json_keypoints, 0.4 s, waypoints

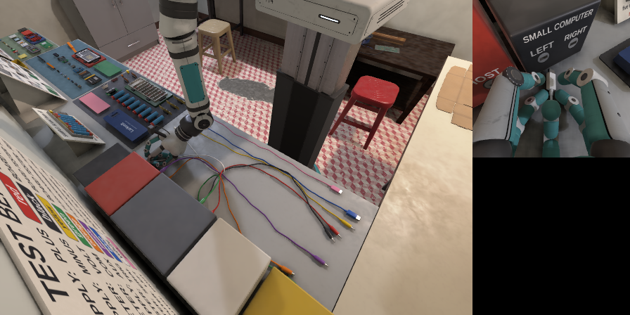R 612 -179 15, 73 -34 -59, -68 -33 -65, 27, tips 0 -29 146, 28 -9 147, 9 11 146, 12 -17 93, -12 -4 146. Base. Camera 717 393 669, -40 -44 -80, -72 70 -3
{"arm": {"points": [524.7, -137.5, 85.5, 628.3, -171.0, 29.9, 596.5, -186.2, -0.6], "thumb": [0.0, -28.7, 146.3], "index": [27.7, -8.9, 147.0], "middle": [8.7, 10.7, 146.4], "ring": [12.4, -17.3, 93.0], "little": [-11.9, -4.1, 146.2]}, "base": [0.0, 0.0, 0.000]}

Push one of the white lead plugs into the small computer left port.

{"arm": {"points": [525.0, -137.4, 84.4, 627.2, -171.6, 27.4, 598.1, -185.5, -0.5], "thumb": [0.0, -28.8, 146.3], "index": [28.1, -9.0, 147.4], "middle": [0.9, 7.1, 144.7], "ring": [12.3, -17.3, 93.2], "little": [-6.3, 0.4, 144.6]}, "base": [0.1, 0.0, 0.000]}
